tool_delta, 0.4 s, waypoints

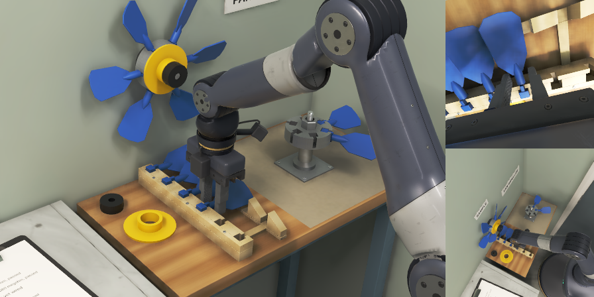R 22 794 1123, 0 100 1, 65 0 -76, 30. Base. Camera 831, 3 52 86, 100 -5 0

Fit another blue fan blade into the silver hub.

R500500503500500500470
